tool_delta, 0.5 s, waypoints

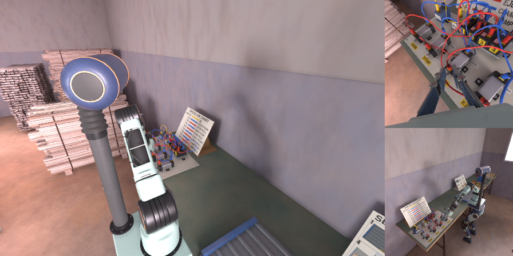R -308 713 1095, 1 77 64, 100 0 -1, 21. Base. Camera 818, -1 43 90, 100 2 0

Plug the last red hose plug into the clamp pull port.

R560513416521509476539 B500500500
